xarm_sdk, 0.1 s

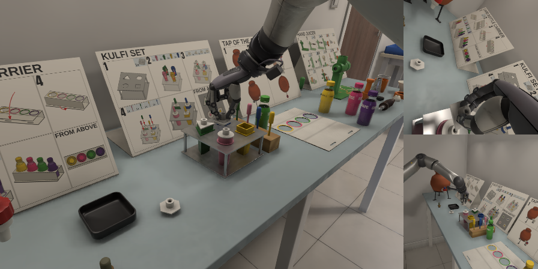R 372 -543 160, 1 0 -100, 99 -10 1, 9, tips 12 25 104, 21 46 105, 5 49 105, -8 35 48. Base. Camera 389 27 399, 5 -89 -46, -100 -6 2
arm.set_servo_cartesian([371.6, -542.6, 160.3, 179.2, -0.1, 84.3])
arm.set_gripper_position(99)
arm.move_thumb(12.4, 25.3, 104.0)
arm.move_index(20.7, 46.0, 105.4)
arm.move_middle(4.5, 48.6, 105.0)
arm.move_ring(-8.0, 35.1, 47.9)
base.move(0.0, 0.0, 0.0)

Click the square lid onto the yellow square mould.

arm.set_servo_cartesian([324.8, -603.1, 153.3, 179.1, 0.0, 83.8])
arm.set_gripper_position(0)
arm.move_thumb(13.6, 36.5, 100.4)
arm.move_index(19.1, 40.2, 103.3)
arm.move_middle(4.4, 43.5, 102.9)
arm.move_ring(-9.0, 36.0, 47.0)
